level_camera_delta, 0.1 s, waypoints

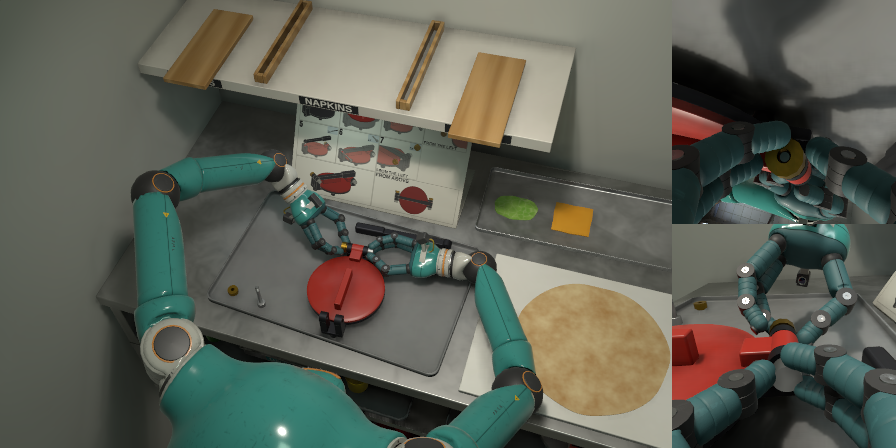R -13 1329 972, -95 10 30, 30 0 95, 6, tips 0 -13 145, 12 7 145, -12 13 146. L -91 1332 997, 59 64 -50, 50 20 85, 17, tips 0 22 145, 12 -5 141, -12 -20 146. Base. Camera 1374, -6 78 62, 100 7 0

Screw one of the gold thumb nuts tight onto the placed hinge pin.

R501501501500500501494t500515493i500502501m500484493 L501499501484500505499t500495501i500490506m500503501 B500500500
